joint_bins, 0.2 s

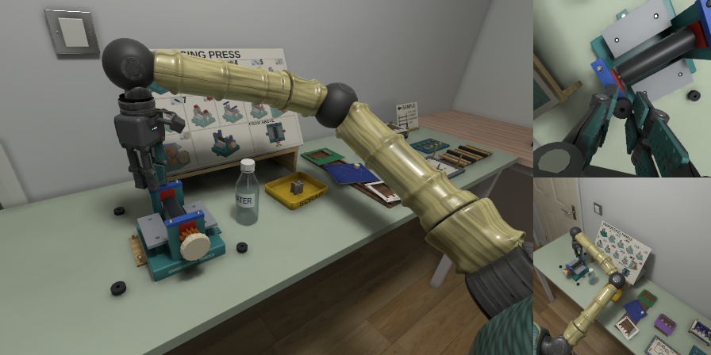R joints 117 41 83 88 -70 -101 -138, 786 -215 151, 0 0 -100, -9 100 0, 21. Torso joints 397. Base. Camera 395 201 458, 25 -83 -49, -95 -31 5

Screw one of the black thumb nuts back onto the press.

133 128 120 128 132 132 205 27 128 128 128 128
